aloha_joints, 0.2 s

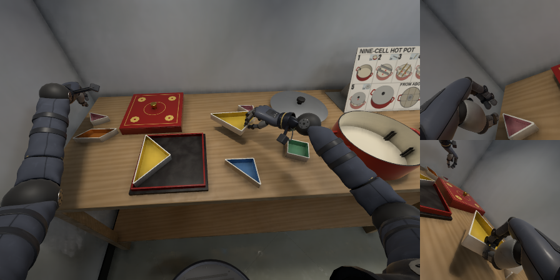R joints 28 45 -25 93 83 -38 -34, 626 -226 81, 39 34 -85, 65 56 52, 0, tips 15 39 124, 24 53 126, 6 54 125, -10 43 56, -22 42 51. L joints 54 25 -11 56 7 -49 19, 790 455 135, 38 15 -91, -85 -34 -41, 13, tips 15 -33 124, 24 -61 126, 7 -61 126, -10 -40 66, -22 -39 60. Torso joints 649. Base. Camera 129 -9 559, 67 -7 -74, -11 -99 0
[0.942, 0.444, -0.183, 0.969, 0.127, -0.863, 0.333, 0.13, 0.015, -0.033, 0.124, 0.024, -0.061, 0.126, 0.007, -0.061, 0.126, -0.010, -0.040, 0.066, -0.022, -0.039, 0.060, 0.486, 0.787, -0.441, 1.625, 1.448, -0.668, -0.587, 0.00, 0.015, 0.039, 0.124, 0.024, 0.053, 0.126, 0.006, 0.054, 0.125, -0.010, 0.043, 0.056, -0.022, 0.042, 0.051, 0.649, 0.000, 0.000, 0.000]

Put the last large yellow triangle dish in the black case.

[0.940, 0.444, -0.183, 0.972, 0.128, -0.863, 0.333, 0.14, 0.015, -0.033, 0.124, 0.024, -0.060, 0.125, 0.007, -0.061, 0.126, -0.010, -0.040, 0.066, -0.021, -0.040, 0.059, 0.496, 0.778, -0.463, 1.683, 1.357, -0.660, -0.478, 0.00, 0.019, 0.062, 0.115, 0.021, 0.041, 0.121, 0.005, 0.044, 0.119, -0.010, 0.043, 0.056, -0.021, 0.041, 0.051, 0.650, 0.000, 0.000, 0.000]
